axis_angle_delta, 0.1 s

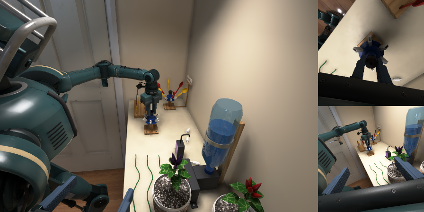R 239 -285 318, 51 83 -24, 85 -52 2, 110. L 500 218 126, 0 0 -100, 94 35 0, 26. Base. Camera 277 -488 619, 30 80 -52, 94 -33 4

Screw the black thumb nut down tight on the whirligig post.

right position: 0.0 0.0 0.0; rotation: -0.93 -0.28 0.23 0.1
left position: -0.1 0.2 0.0; rotation: 0.02 0.00 -1.00 29.0; gripper: 2.0
base: 0.0 0.0 0.0
